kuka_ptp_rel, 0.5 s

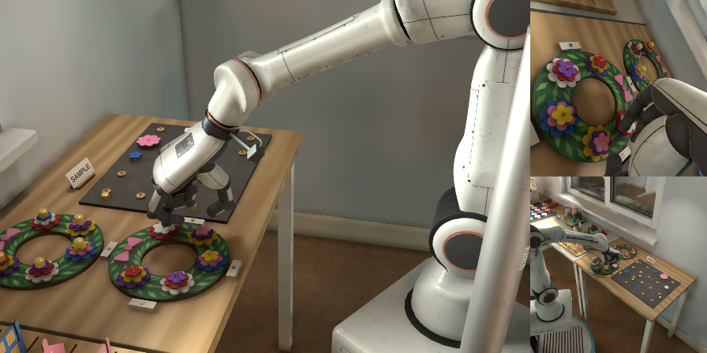R joints -26 -6 124 5 39 -59, 475 239 40, 10 -22 -97, 49 86 -15, 24, tips 24 35 155, 24 98 156, 9 62 105, -14 57 94, -30 56 84. Torso joints 271. Base. Camera -297 754 683, 64 -57 -52, -67 -74 -2

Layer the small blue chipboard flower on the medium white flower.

PTP_REL {A1 8.89, A2 11.97, A3 -14.44, A4 5.55, A5 2.22, A6 -3.41}
GRIP(24.0)
